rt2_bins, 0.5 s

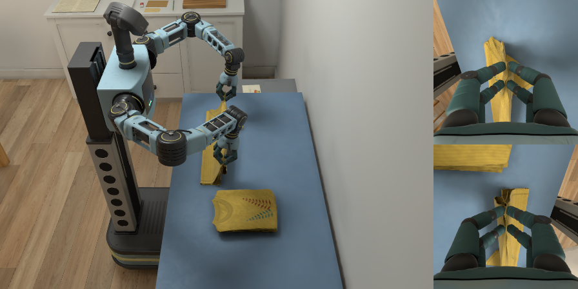R 421 -205 125, -21 0 -98, -98 -1 21, 0, tips 18 -9 129, 19 7 129, -19 9 130, -19 -8 129. L 420 211 125, -21 0 -98, 98 1 -21, 0, tips 19 10 129, 19 -7 128, -19 -9 130, -19 8 129. Base. Camera 462 -1359 1290, -4 73 -69, 100 3 -3

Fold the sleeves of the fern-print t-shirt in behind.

0 151 128 105 127 141 128 254 128 128 128 128 128 128 128 128 128 128 128 128 152 129 106 129 141 128 255 128 128 128 128 128 128 128 128 128 128 128 128 128 128 128
